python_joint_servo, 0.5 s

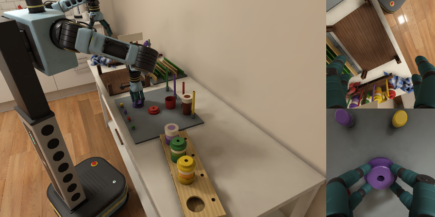R joints 62 52 -101 112 60 -67 0, 367 -190 37, 0 0 -100, 38 92 0, 29, tips 19 -23 130, 19 23 131, -19 24 131, -19 -23 131. L joints 87 51 -71 111 -88 107 -172, 444 199 347, 4 3 -100, -62 78 0, 112, tips 19 66 131, 19 -66 131, -19 -66 131, -19 66 131. Torso joints 753. Base. Camera -314 -1065 707, 59 59 -55, 68 -73 -5
right.servo_j([1.083, 0.912, -1.755, 1.953, 1.045, -1.177, -0.005])
right.gripper.move(0.029)
right.move_thumb(0.019, -0.023, 0.130)
right.move_index(0.019, 0.023, 0.131)
right.move_middle(-0.019, 0.024, 0.131)
right.move_ring(-0.019, -0.023, 0.131)
left.servo_j([1.522, 0.889, -1.241, 1.937, -1.544, 1.861, -3.001])
left.gripper.move(0.112)
left.move_thumb(0.019, 0.066, 0.131)
left.move_index(0.019, -0.066, 0.131)
left.move_middle(-0.019, -0.066, 0.131)
left.move_ring(-0.019, 0.066, 0.131)
torso.move(0.753)
base.move(0.000, 0.000, 0.000)

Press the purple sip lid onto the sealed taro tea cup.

right.servo_j([1.125, 0.952, -1.723, 2.028, 1.087, -1.238, -0.002])
right.gripper.move(0.013)
right.move_thumb(0.019, -0.007, 0.125)
right.move_index(0.019, -0.001, 0.121)
right.move_middle(-0.019, 0.000, 0.121)
right.move_ring(-0.019, 0.001, 0.121)
